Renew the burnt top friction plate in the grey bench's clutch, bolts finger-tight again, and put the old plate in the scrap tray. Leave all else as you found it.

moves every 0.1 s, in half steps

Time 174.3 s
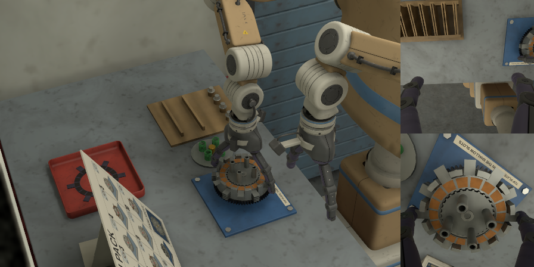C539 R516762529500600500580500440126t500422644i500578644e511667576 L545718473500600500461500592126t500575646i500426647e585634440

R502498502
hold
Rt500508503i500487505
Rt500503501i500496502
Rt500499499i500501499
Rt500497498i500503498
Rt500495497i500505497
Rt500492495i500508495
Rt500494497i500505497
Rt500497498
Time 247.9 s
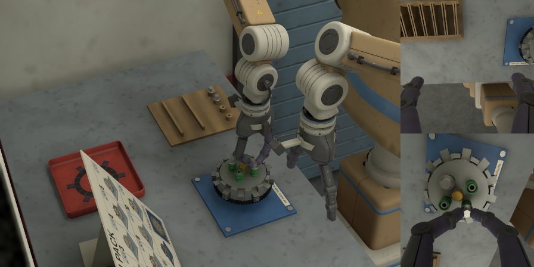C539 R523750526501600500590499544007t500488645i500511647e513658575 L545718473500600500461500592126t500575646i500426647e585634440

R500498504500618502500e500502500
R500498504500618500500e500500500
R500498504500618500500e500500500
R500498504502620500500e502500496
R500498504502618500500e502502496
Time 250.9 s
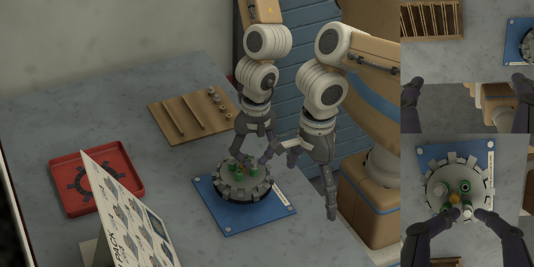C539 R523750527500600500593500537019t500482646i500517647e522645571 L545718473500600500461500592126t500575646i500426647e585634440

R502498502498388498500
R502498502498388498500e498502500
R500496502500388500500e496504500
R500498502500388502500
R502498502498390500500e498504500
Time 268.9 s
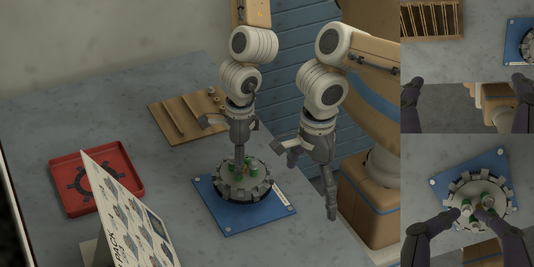C539 R514749523500600500493500600019t500482646i500518647e520648571 L545718473500600500461500592126t500575646i500426647e585634440

R502498502500382500500e500504498
R502496502500382500500t500504500i500495500e500502498
R500498502498388500500e500502498
R502500502498402500500i500495500e500502498
R502498502500440500500t500504501i500494500
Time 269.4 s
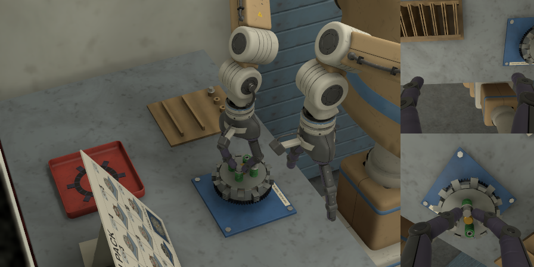C539 R514749523500600500410500543011t500485646i500514647e520648570 L545718473500600500461500592126t500575646i500426647e585634440

R502498502500478500500t500504501i500494500
Rt500502500i500499499
Rt500505497i500490495
R502498504500510500500t500511494i500481491
R500498504500550500500t500516492i500475487
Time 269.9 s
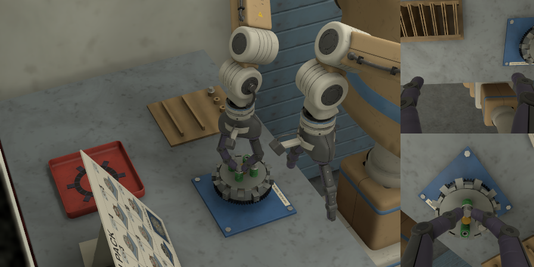C539 R514749523500600500407500536007t500488646i500512647e520648570 L545718473500600500461500592126t500575646i500426647e585634440

R502498502500594500500
R502498502500614500500
R502498502500616500500i500476488
R502498502500616500500
R500498502500620500500
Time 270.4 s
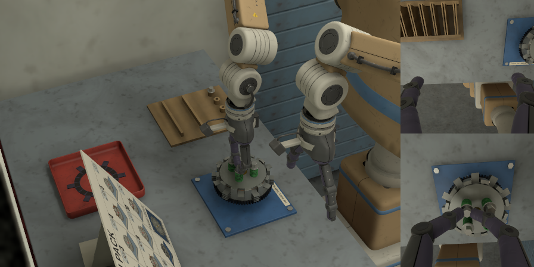C539 R514749523500600500482500598007t500488646i500511646e516654572 L545718473500600500461500592126t500575646i500426647e585634440

R500498502500618500500
R500498502500620500500
R500498504500618500500e494520500
R500498504500616500500e498508500
R500498504500616502500e502502496
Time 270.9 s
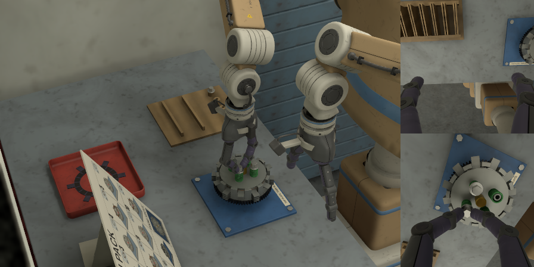C539 R514749523501600500581500559007t500488646i500511647e514659573 L545718473500600500461500592126t500575646i500426647e585634440

R500498504502618502500e502502496
R500498504500618500500e500500500
R500498504500618500500e500500500
R500498504500618500500e500500500
R502498504502616500500e502498498
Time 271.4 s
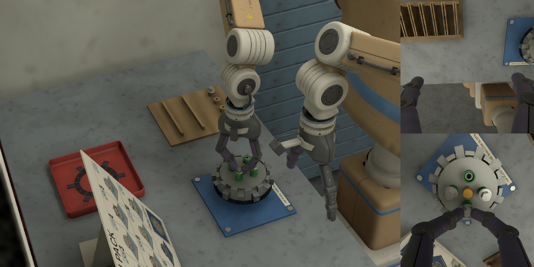C539 R514749523500600500589499453007t500488646i500511647e514659574 L545718473500600500461500592126t500575646i500426647e585634440

R502498504502618500500
R502498504502620502500e502502496
R502498504500620502500e502498498
R502498504500616500500e500500500
R502498504500616500500e502498498
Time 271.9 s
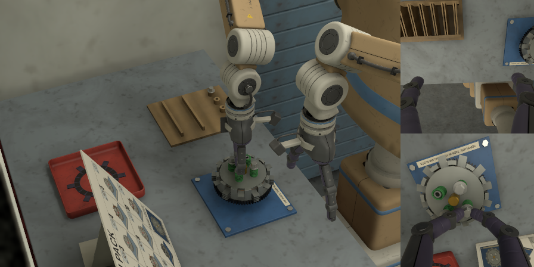C539 R514749523500600500496500400007t500488646i500512647e514659574 L545718473500600500461500592126t500575646i500426647e585634440

R502498504502616500500t500511495i500481492e502502496
R502498504502610500500t500504499i500493498
R502498504500602500500t500499500i500501500
R502498504500562500500t500497500i500503500
R502498504500520500500t500495500i500505500
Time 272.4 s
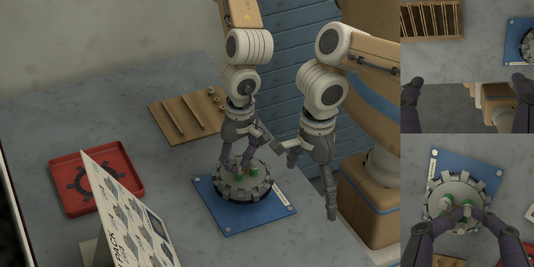C539 R514749523500600500419500442010t500486646i500513647e513662574 L545718473500600500461500592126t500575646i500426647e585634440

R502498502
Rt500498500
R502498502500492500500t500499500i500502500
R502498502500452500500
R502496502500410500500t500499500e508478496
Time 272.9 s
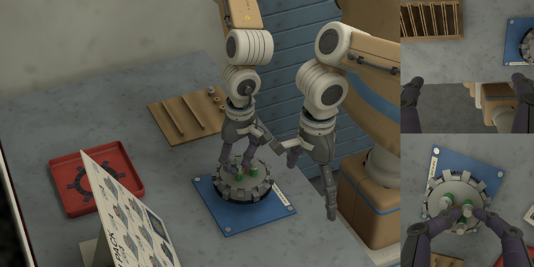C539 R514750523500600500428500431018t500483646i500517647e513662573 L545718473500600500461500592126t500575646i500426647e585634440

R502496502498394500500
R502496502498388500500
R502496504500388500500e512478493
R502496502500386500500
R500496502500388500500
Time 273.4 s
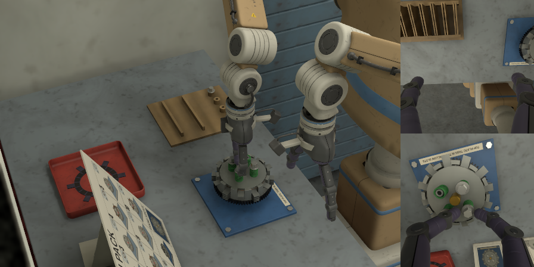C539 R514749523500600500524500403019t500482646i500518647e516655573 L545718473500600500461500592126t500575646i500426647e586634440

R500496502500388500500e514478491
R502498502500390500500
R502498502500388500500
R502496502500388500500e516480491
R502496504498388500500
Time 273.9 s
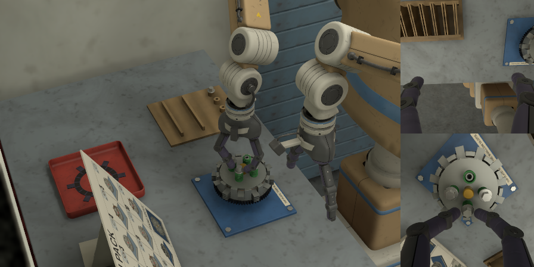C539 R514749523500600500596500473019t500482646i500518647e520649571 L545718473500600500461500592126t500575646i500426647e585634440

R502498504498388498500e502496500
R500498502500388500500e498506498
R500498502500390500500e498506498
R502496502500390500500e500504498
R502496502498388500500e500502498
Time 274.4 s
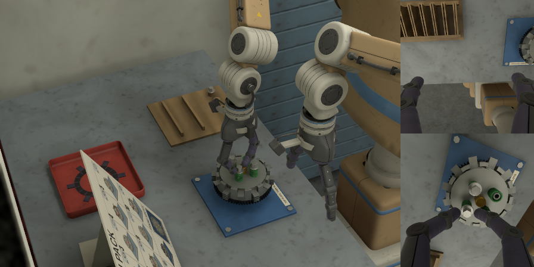C539 R514749523500600500570499571019t500482646i500518647e520648570 L545718473500600500461500592126t500575646i500426647e585634440

R502498502498386500500e500502498
R502498502500390500500e500504498
R502498502500390500500
R502496502498388500500e500500500
R502496504498388500500e496504502
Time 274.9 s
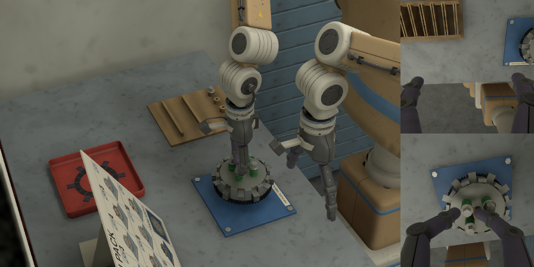C539 R514749523500600500471500596019t500482646i500518647e521647570 L545718473500600500461500592126t500575646i500426647e585634440

R500498504500388500500e498504500
R500498502500392500500t500505500i500494499e500504498
R502500502498404500500e498506498
R502500502498420500500t500505500i500494500e498506498
R502498502500454500500t500505500i500495500
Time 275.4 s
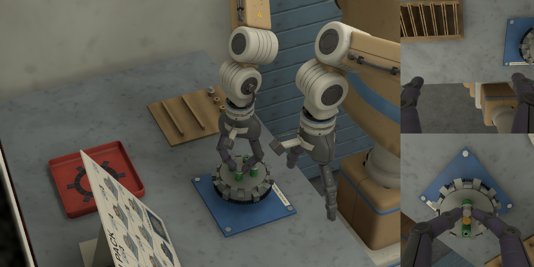C539 R514749523500600500405500532010t500486646i500513647e520648570 L545718473500600500461500592126t500575646i500426647e585634440

Rt500501500i500498500
R502498502500498500500t500506497i500491496
Rt500511494i500483491
R502498504500508500500t500516492i500476487
R502496502500550500500i500477488
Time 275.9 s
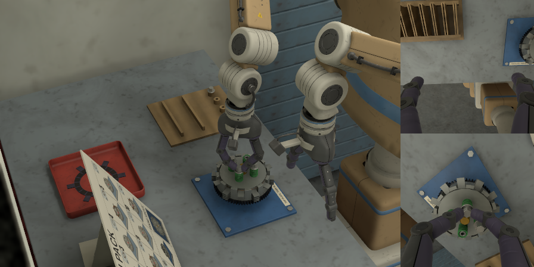C539 R514749523500600500404500528007t500488645i500512646e520648570 L545718473500600500461500592126t500575646i500426647e585634440

R502496502500594500500
R502498504500614500500
R502498504500618500500
R502496502500618500500
R502498502500618500500
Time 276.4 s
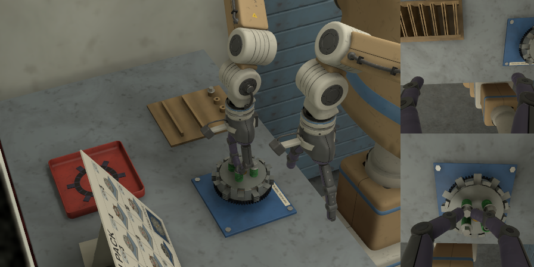C539 R514749523500600500474500596007t500488645i500512646e516654572 L545718473500600500461500592126t500575646i500426647e586634440

R502498504500618500500
R500498504500616500500
R500498504500616500500e496516498
R500498504502616500500e500504498
R500498504502618500500e502502496
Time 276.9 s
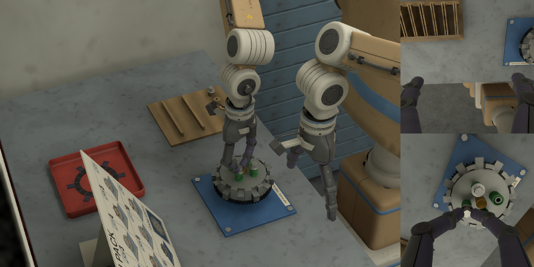C539 R514750523501600500575500566007t500488645i500512646e514659573 L545718473500600500461500592126t500575646i500426647e586634440

R500498504500618502500e502502496
R500498504500616502500e502498498
R500498504500618500500e500500500
R500498504500620500500e500504498
R502498504502618500500e500504498
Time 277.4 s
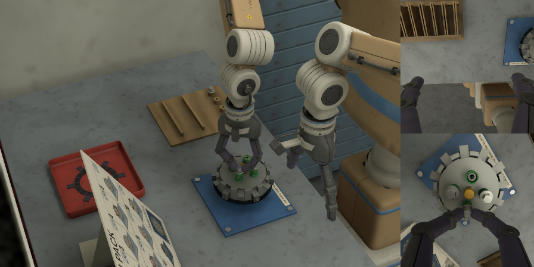C539 R514750523500600500592499460007t500488645i500512646e514659573 L545718473500600500461500592126t500575646i500426647e585634440

R502498504502618500500e500504498
R502498504500620502500e502502496
R502498504500618502500e502498498
R502498504500616500500e502502496
R502498504502616500500e502502496
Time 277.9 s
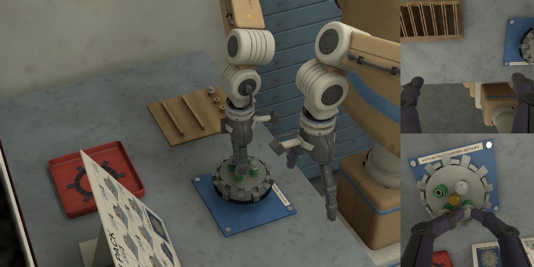C539 R514750523500600500503500400007t500488645i500512646e514659573 L545718473500600500461500592126t500575646i500426647e585634440

R502498504502616500500t500511495i500482491
R502498504500614500500t500504499i500493498e498508500
R502498504500606500500t500499500i500501500e500502500
R502498504500566500500t500497500i500503500
Rt500496500i500505500
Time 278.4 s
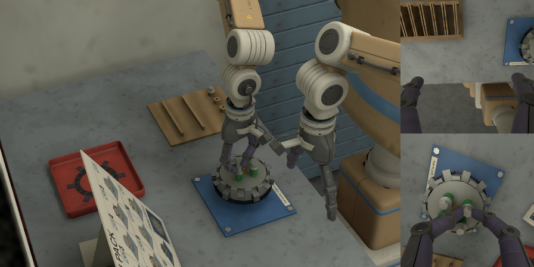C539 R514750523500600500423500437009t500487646i500513647e513661574 L545718473500600500461500592126t500575646i500426647e586634440

R502498502500504500500
Rt500498500
Rt500499500
R502498502500490500500t500499500i500501500
R502496502500450500500t500499500
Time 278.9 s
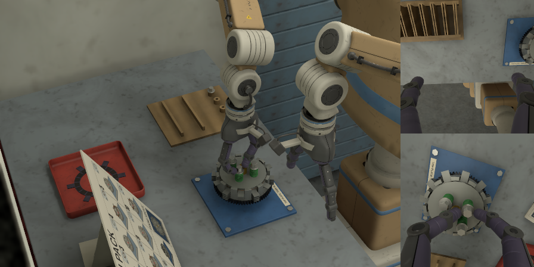C539 R514750523500600500420500440017t500483646i500517647e514661573 L545718473500600500461500592126t500575646i500426647e586634440

R500496502500406500500t500499500e508480496
R502496502498384500500t500499500
R502496502498382500500
R500496504500382500500e514474493
R502496504500382500500
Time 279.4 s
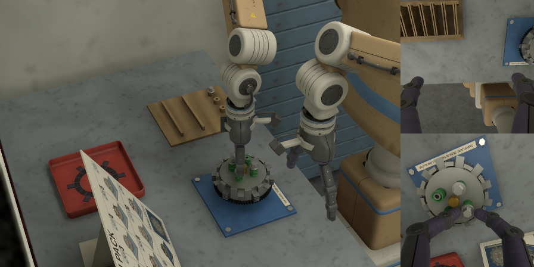C539 R514750523500600500500500400019t500482646i500518647e516654572 L545718473500600500461500592126t500575646i500426647e585634440

R502496502500382500500
R502496502500382500500
R502498502500382500500e517476489
R500498502500384500500
R502496502500382500500e506494496
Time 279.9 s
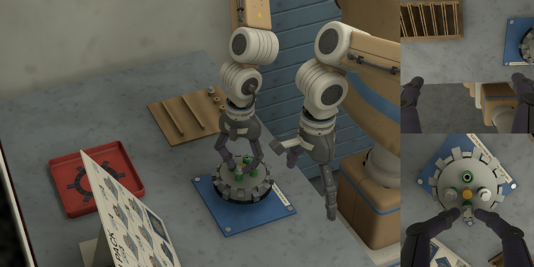C539 R514749523500600501595500468019t500482646i500518647e520648570 L545718473500600500461500592126t500575646i500426647e585634440

R502496502498384500500
R500498502498382498500e498504500
R500498502500384500500e494512500
R502498504500384500500
R502496502500382500500e502500498
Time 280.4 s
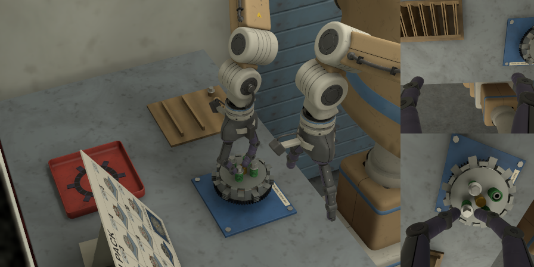C539 R514749523500600500570499571019t500482646i500518647e520648570 L545718473500600500461500592126t500575646i500426647e585634440

R502496502498384500500e496506500
R502498502498384500500e498504500
R502498502498380500500e502502496
R502498502500382500500e500504498
R502498502500382500500e500504498
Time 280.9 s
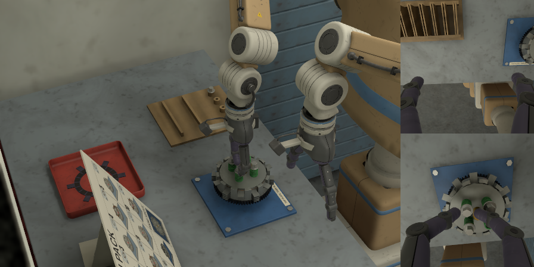C539 R514749523500600500466500594019t500482646i500518647e520648570 L545718473500600500461500592126t500575646i500426647e585634440

R502498502498386500500t500504500i500495500e500502498
R500498504498390500500e498502500
R500498504500400500500t500504500i500495500e498506498
R502498502500440500500t500504500i500495500
Rt500505500i500495500
